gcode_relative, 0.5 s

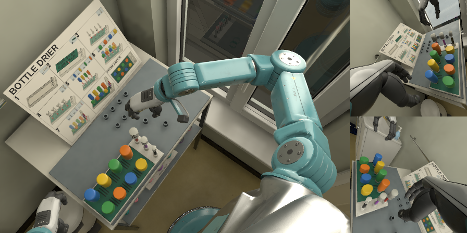R 459 -237 195, 1 1 -100, 84 54 1, 37, tips 15 20 125, 21 73 125, 4 73 126. L 483 115 198, 1 0 -100, -73 68 -1, 47, tips 15 -16 124, 21 -78 125, 4 -78 126. Base. Camera 216 -3 1035, 18 -31 -93, -85 -53 1

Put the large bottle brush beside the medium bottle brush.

T1 G91 G1 X-6.6 Y-21.6 Z15.0 A-0.2 B0.1 C-1.6 S37.6
T2 G91 G1 X-2.4 Y33.2 Z11.3 A0.3 B0.0 C3.1 S47.6
